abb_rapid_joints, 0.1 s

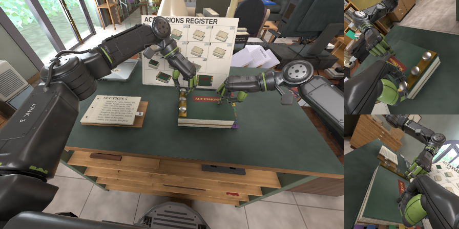R joints 66 51 -57 94 115 -61 -46, 497 -130 69, 7 35 -93, 19 92 36, 0, tips 21 44 80, 17 48 125, 6 44 75, -10 40 66, -20 34 61. L joints 92 16 -83 56 121 -83 -66, 541 19 80, 0 1 -100, 29 96 1, 16, tips 14 -32 124, 24 -63 125, 6 -63 125, -10 -40 63, -21 -39 57. Torso joints 325. Base. Head 7 49. Camera 98 8 431, 65 8 -75, 12 -99 0
T_ROB_R: MoveAbsJ [66.3,50.7,-57.4,94.4,115.1,-60.9,-46.4], vmax, fine, tool0;
T_ROB_R: g_MoveTo 0.0;
T_ROB_R: Set_thumb [21.1,44.1,80.2];
T_ROB_R: Set_index [17.2,48.0,124.5];
T_ROB_R: Set_middle [5.9,43.6,74.6];
T_ROB_R: Set_ring [-10.3,39.9,65.9];
T_ROB_R: Set_little [-20.5,34.3,60.8];
T_ROB_L: MoveAbsJ [92.3,15.8,-82.7,56.3,120.6,-82.7,-66.2], vmax, fine, tool0;
T_ROB_L: g_MoveTo 16.5;
T_ROB_L: Set_thumb [14.1,-31.8,123.9];
T_ROB_L: Set_index [24.4,-63.2,125.4];
T_ROB_L: Set_middle [6.2,-63.3,125.1];
T_ROB_L: Set_ring [-9.8,-40.1,62.8];
T_ROB_L: Set_little [-20.9,-39.0,56.9];
Set_torso [324.6];
Set_base [0.0,0.0,0.0];
Set_head [6.9,48.8];

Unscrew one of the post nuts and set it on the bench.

T_ROB_R: MoveAbsJ [66.0,50.5,-58.0,94.2,114.4,-61.0,-46.6], vmax, fine, tool0;
T_ROB_R: Set_thumb [21.0,43.9,79.9];
T_ROB_R: Set_index [17.0,47.8,124.8];
T_ROB_R: Set_middle [5.8,43.1,74.0];
T_ROB_R: Set_ring [-10.1,40.1,66.3];
T_ROB_R: Set_little [-20.2,34.2,60.8];
T_ROB_L: MoveAbsJ [95.9,24.7,-89.1,74.2,115.3,-64.0,-36.8], vmax, fine, tool0;
T_ROB_L: g_MoveTo 1.8;
T_ROB_L: Set_thumb [17.3,-48.5,118.0];
T_ROB_L: Set_index [22.4,-52.3,122.4];
T_ROB_L: Set_middle [6.1,-53.3,121.1];
T_ROB_L: Set_ring [-9.9,-40.2,60.4];
T_ROB_L: Set_little [-20.4,-40.0,54.4];
Set_torso [321.4];
Set_base [-0.1,0.2,0.0];
